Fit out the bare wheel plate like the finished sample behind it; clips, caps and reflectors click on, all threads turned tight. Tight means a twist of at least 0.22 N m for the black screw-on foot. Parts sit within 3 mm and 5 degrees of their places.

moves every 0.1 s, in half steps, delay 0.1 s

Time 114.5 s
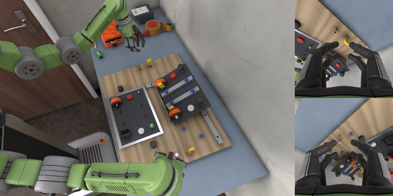C562 R505672271512595529407501536035t518475646i518526646m482525647r482475646e424629258 L474671424527595484552499586025t518520647i518480647m482480647r482520647e400635389

hold
hold
hold
hold
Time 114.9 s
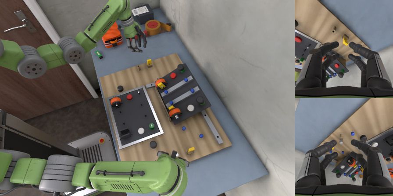C562 R508673271511595529407500536035t518475646i518526646m482525647r482475646e424629259 L476673424526595484552500585025t518520647i518480647m482480647r482520647e400635389

hold
L504502468502482512500t500505500i500495500m500494500r500505500
L511508436503462526500t500506500i500494500
L514520410506454532500
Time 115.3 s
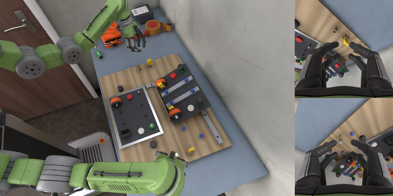C562 R507672271511595529407500536035t518475646i518526646m482525647r482475646e424629259 L475673420523596487545502589030t518523647i518477647m482477647r482523647e402635385

L511534407506454532500i500498500r500502500
L511544407504456530500
L511546413503456529500
L512550414502458527500
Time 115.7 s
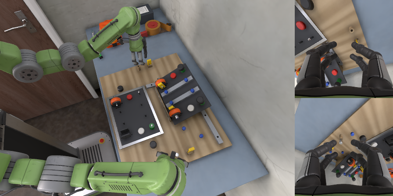C562 R507673271511595529407500536035t518475646i518526646m482525647r482475646e424629259 L478679404506600494517505598036t518526647i518474647m482474647r482525647e405634377

L510552416503458526500
L510552421503462526500
L508550431504466523500
L504544452502476514500
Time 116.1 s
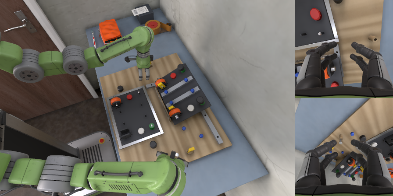C562 R507673271511595529407500536035t518475646i518526646m482525647r482475646e424629259 L480691386486599496485502599036t518526647i518474647m482474647r482526647e414630368

L501536473501488507500
L498520488
L497506497
hold
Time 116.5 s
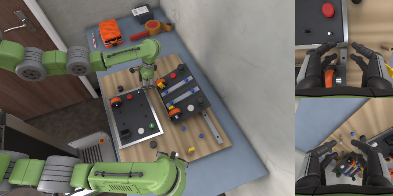C562 R507673271511595529407500536035t518475646i518526646m482525647r482475646e424629259 L480697380481598496477500597036t518526647i518474647m482474647r482526647e416631367

hold
hold
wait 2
L497498503
L498498504
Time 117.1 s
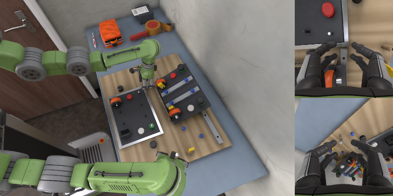C562 R507673271511595529407500536035t518475646i518526646m482525647r482475646e424629259 L480697380481598496477500597036t518526647i518474647m482474647r482526647e416631367

hold
hold
hold
L497514500499498498500t500499500i500502500m500502500r500499500e503494500
L497530500t500489497i500515496m500515496r500485496
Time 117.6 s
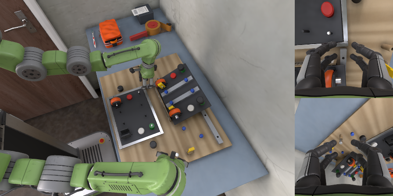C562 R507673271511595529407500536035t518475646i518526646m482525647r482475646e424629259 L481697381481598496477500597036t518526647i518474647m482474647r482526647e417630367

L497534500t500497500i500503500m500503500r500497500
L498528501t500492498i500511497m500511497r500489497
L498516501502500499500t500502501i500496501m500496501r500504501
Li500496501m500496501r500504501
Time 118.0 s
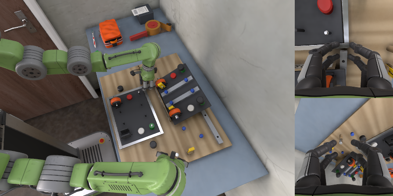C562 R507673271511595529407500536035t518475646i518526646m482525647r482475646e424628259 L481703381482598495476501597022t518520646i518482645m482482646r482518645e417631368

Lm500495502r500506502
Lt500498501i500501501m500501501r500499501
Lt500496500i500504500m500505500r500496500
Lt500495500r500495500
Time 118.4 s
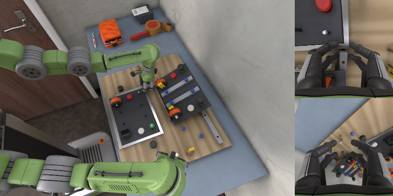C562 R507673271511595529407500536035t518475646i518526646m482525647r482475646e424628259 L481704381482598496476500597026t518521647i518479646m482478647r482522647e417631367

Lt500495500i500505500m500506500r500495500
Lt500495500i500504500m500501500r500498500
Lt500495500i500504500r500500499
Lt500495500i500505500r500500499
